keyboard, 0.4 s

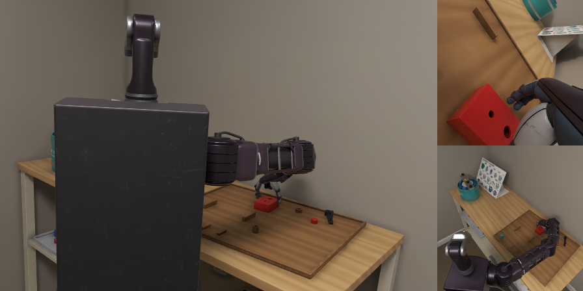R 212 503 1415, 13 97 19, -83 0 56, 70, tips 13 -2 104, 20 80 106, 5 80 106, -8 34 55, -18 33 50. Base. Camera 547, 2 22 97, 100 -7 0

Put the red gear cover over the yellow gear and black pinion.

> f7
